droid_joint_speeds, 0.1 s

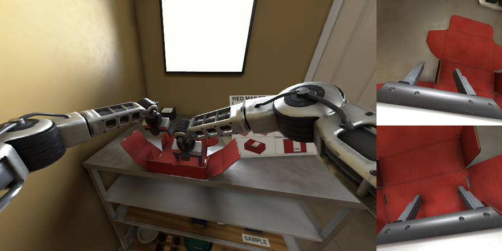R joints 107 2 -125 72 -88 59 84, 575 -17 878, 41 -9 -91, -21 -98 0, 89. L joints 94 17 -96 54 -99 58 29, 693 112 942, 54 -12 -83, -22 -98 0, 72. Torso joints 350. Base. Camera 130 -2 1256, 90 -2 -43, -3 -100 0

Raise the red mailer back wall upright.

[0.00, 0.00, 0.00, 0.00, 0.00, 0.00, 0.00, 0.19, -0.28, -0.36, 0.05, -0.74, 0.07, -0.23, -0.39, 0.34, 0.000, 0.000, 0.000, 0.00]
